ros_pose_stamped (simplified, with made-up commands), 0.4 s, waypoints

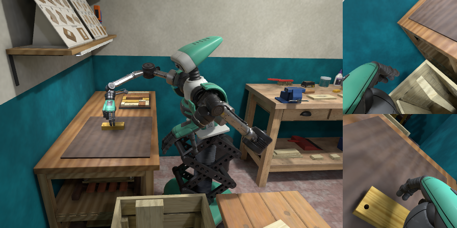R 562 -138 58, -1 0 -100, 10 100 0, 65, tips 15 7 124, 24 87 125, 7 87 126, -10 40 66, -21 39 60. L 294 494 200, 1 0 -100, -95 31 -2, 96, tips 15 12 123, 21 -106 124, 4 -106 125, -13 -107 122, -28 -104 102. Base. Camera 506 1199 649, -22 -90 -38, -97 23 3
right_pose: {position: {x: 0.5619, y: -0.1381, z: 0.0580}, orientation: {x: -0.049, y: -0.999, z: 0.000, w: 0.005}}
right_gripper: {position: 0.0648}
right_thumb: {thumb_x: 0.0152, thumb_y: 0.0073, thumb_z: 0.1245}
right_index: {index_x: 0.0235, index_y: 0.0868, index_z: 0.1254}
right_middle: {middle_x: 0.0068, middle_y: 0.0873, middle_z: 0.1258}
right_ring: {ring_x: -0.0098, ring_y: 0.0399, ring_z: 0.0660}
right_little: {little_x: -0.0215, little_y: 0.0394, little_z: 0.0599}
left_pose: {position: {x: 0.2939, y: 0.4941, z: 0.2000}, orientation: {x: -0.589, y: 0.808, z: -0.006, w: 0.005}}
left_gripper: {position: 0.0960}
left_thumb: {thumb_x: 0.0151, thumb_y: 0.0120, thumb_z: 0.1231}
left_index: {index_x: 0.0211, index_y: -0.1057, index_z: 0.1242}
left_middle: {middle_x: 0.0040, middle_y: -0.1062, middle_z: 0.1253}
left_ring: {ring_x: -0.0125, ring_y: -0.1069, ring_z: 0.1215}
left_little: {little_x: -0.0281, little_y: -0.1044, little_z: 0.1022}
base: {forward: 0.0000, left: 0.0000, turn_left: 0.000}

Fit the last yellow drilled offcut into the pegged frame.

right_pose: {position: {x: 0.5612, y: -0.1383, z: 0.0418}, orientation: {x: -0.049, y: -0.999, z: 0.004, w: 0.005}}
right_gripper: {position: 0.0502}
right_thumb: {thumb_x: 0.0153, thumb_y: 0.0141, thumb_z: 0.1245}
right_index: {index_x: 0.0235, index_y: 0.0784, index_z: 0.1255}
right_middle: {middle_x: 0.0061, middle_y: 0.0778, middle_z: 0.1258}
right_little: {little_x: -0.0213, little_y: 0.0395, little_z: 0.0600}
left_pose: {position: {x: 0.2940, y: 0.4939, z: 0.2001}, orientation: {x: -0.589, y: 0.808, z: -0.006, w: 0.005}}
base: {forward: 0.0000, left: 0.0002, turn_left: 0.000}
